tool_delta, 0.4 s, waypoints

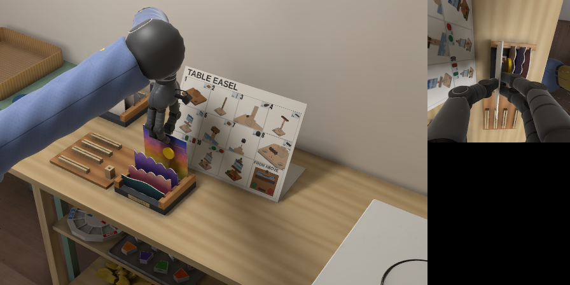R -145 1096 1546, -6 100 -6, -55 -8 -83, 0, tips 0 -11 176, 15 10 177, -15 9 178. Base. Camera 1269, 0 59 81, 100 0 0

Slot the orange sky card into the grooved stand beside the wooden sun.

R499499505500500500500t500502499i500498500m500498499 B500500500
